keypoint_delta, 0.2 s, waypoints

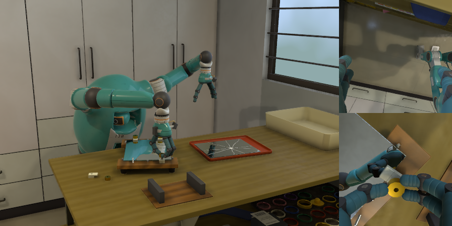R -31 566 1450, 0 100 -1, 71 -1 -70, 15, tips 0 -18 129, 12 14 131, -12 16 131. L 203 469 2120, 0 100 1, -79 0 -61, 126, tips 0 75 145, 12 -74 147, -12 -74 147. Base. Camera 640, 0 26 97, 100 0 0

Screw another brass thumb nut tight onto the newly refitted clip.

R501504501510500489489500510t500504498i500496498m500494496 L500500500
